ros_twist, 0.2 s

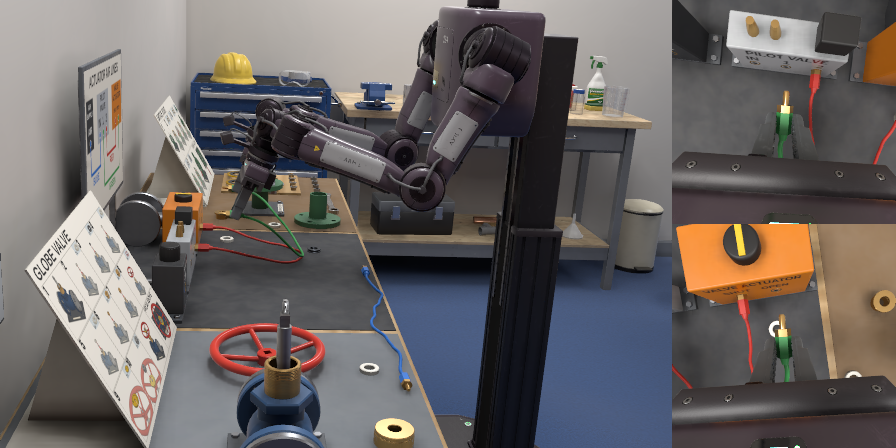R 591 -175 140, 37 -3 -93, -8 -100 0, 17. L 591 104 150, 39 1 -92, 2 -100 0, 17. Base. Camera 577 1832 627, -11 -95 -28, -99 10 5

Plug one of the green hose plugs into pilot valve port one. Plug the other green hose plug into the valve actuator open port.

right_twist: {linear: {x: 0.065, y: -0.001, z: -0.188}, angular: {x: 0.02, y: 0.24, z: 0.21}}
right_gripper: {position: 0.000}
left_twist: {linear: {x: 0.082, y: -0.001, z: -0.200}, angular: {x: -0.02, y: 0.27, z: -0.14}}
left_gripper: {position: 0.000}
cmd_vel: {linear: {x: 0.000, y: 0.000}, angular: {z: 0.00}}
